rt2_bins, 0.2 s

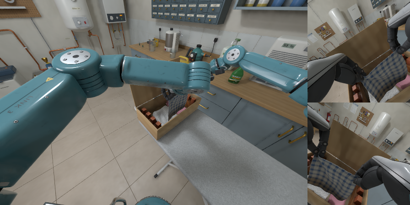R 620 -133 1088, -6 23 -97, 70 70 12, 0, tips 15 44 123, 21 54 125, 4 52 125. L 516 -29 1088, 23 -7 -97, -70 -70 -12, 0, tips 15 -46 124, 27 -48 125, 4 -48 125. Base. Head 6 43. Camera 140 8 1400, 73 7 -68, 10 -99 0

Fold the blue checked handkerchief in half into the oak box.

0 130 130 117 130 125 128 255 128 128 128 128 128 128 128 128 128 130 130 116 130 125 128 255 128 128 128 128 128 128 128 128 128 128 128 128 128 128
